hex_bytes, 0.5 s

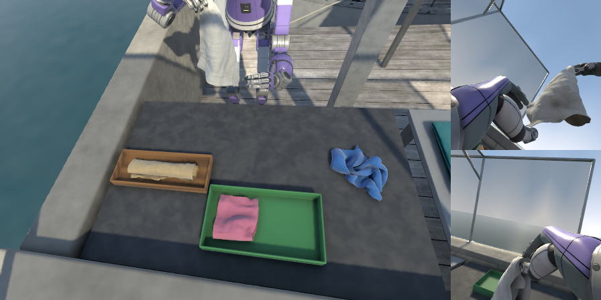R -100 349 715, 42 73 -53, -13 -53 -84, 0, tips 16 44 122, 21 57 125, 5 55 125, -13 51 121. L 17 654 728, -96 -20 -20, -28 64 71, 48, tips 15 -15 124, 21 -78 125, 4 -79 125, -13 -79 122. Base. Camera 1647, -9 85 52, 99 11 0

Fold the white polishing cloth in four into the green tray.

800800800800800800FFF8008008008008008008008008008008008007F07E69E18008008008357F480480080081A800800811801800800800800800800
